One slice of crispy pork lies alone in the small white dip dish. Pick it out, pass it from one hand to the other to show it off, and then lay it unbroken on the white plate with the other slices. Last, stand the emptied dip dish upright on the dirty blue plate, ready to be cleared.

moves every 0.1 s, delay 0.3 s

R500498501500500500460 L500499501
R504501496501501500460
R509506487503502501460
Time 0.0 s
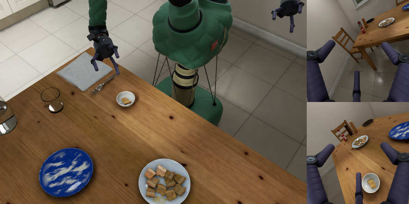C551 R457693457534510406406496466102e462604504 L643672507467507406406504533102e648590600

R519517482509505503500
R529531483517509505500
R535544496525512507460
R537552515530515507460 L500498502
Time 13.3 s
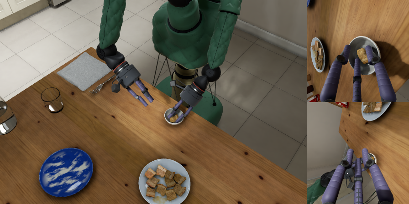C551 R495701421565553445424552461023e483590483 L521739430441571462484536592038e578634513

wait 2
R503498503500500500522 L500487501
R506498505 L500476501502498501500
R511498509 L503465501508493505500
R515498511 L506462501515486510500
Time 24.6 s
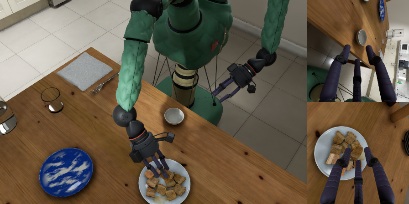C551 R507721352549575455540435436035e495627449 L566716441424552461460416464040e618618522

R498527495497497503500 L500498502
R499520500
R500512502
hold
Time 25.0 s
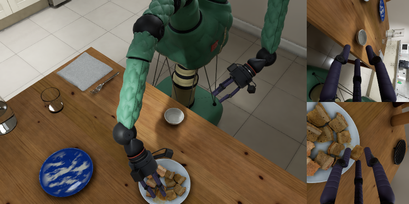C551 R505731343545575452557435451035e496641445 L566716441424553461460416464040e618617522

hold
hold
hold
R500499502
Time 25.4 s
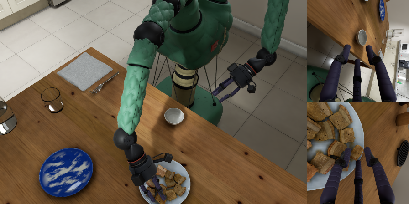C551 R505736343545575452558435452035e496643445 L566716441424552461460416464040e618617522

R499500502
R499501502
R499502503
R499502503
R499503502
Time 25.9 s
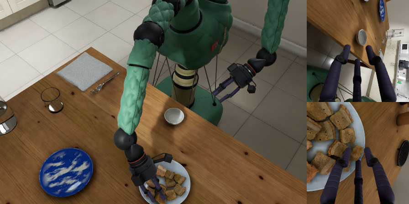C551 R504736343545575452558435452035e496644445 L566716441424552461460416464040e618617522

hold
hold
R500498502
hold
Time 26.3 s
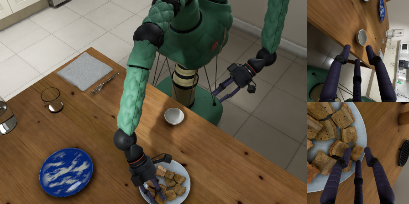C551 R504738343545575452558435452035e496645445 L566716441424552461460416464040e618617522

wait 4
R500498502500500500510
R500498502500500500508
hold
hold
hold
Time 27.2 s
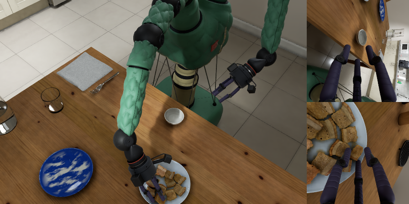C551 R504738343545575452558435452035e496645445 L566716441424552461460416464040e618618522

hold
R500495502
R498486503
R497476506500501499500
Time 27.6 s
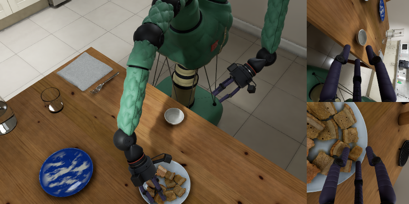C551 R504738343545575452558435452042e496645445 L566716441424552461460416464040e618618522

R496465511500502499500
R497462522503504496500
R502468541507510492500
R507478559511515487500
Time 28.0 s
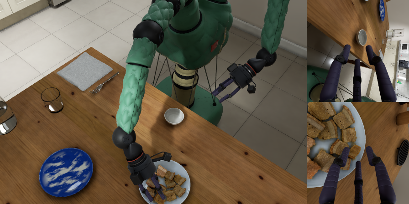C551 R503733344545575452557434451043e495639446 L566716441424552461460416464040e618617522

R512488574514520484500
R515494582516522481500
R517498586518524480500
R517500587518524480500
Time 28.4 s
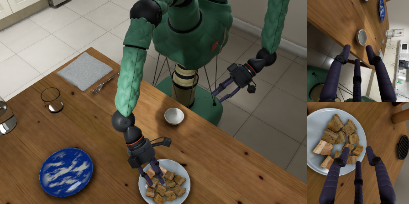C551 R504725356546575452546434441043e493626450 L566716441424552462460416464040e618618522

R517500587518524480500
R517500587518524480500
R517500586518524479500
R517501586518524479500
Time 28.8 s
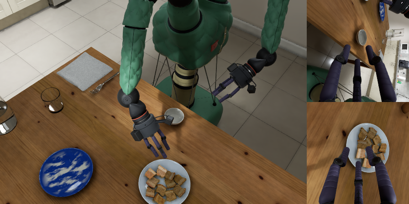C551 R509725386550573453510442419043e492608463 L566716441424552462460416464040e618618522

R517501586518524480500
R517501586518524480500
R517500583517524480500
R516500577516522482500
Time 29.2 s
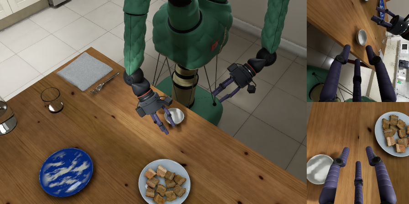C551 R514725409553571453480457412043e491602470 L566716441424552462460416464040e618618522

R513499565513518485500
R510499550510514488500
R506499534507509492500
R504499521505506495500
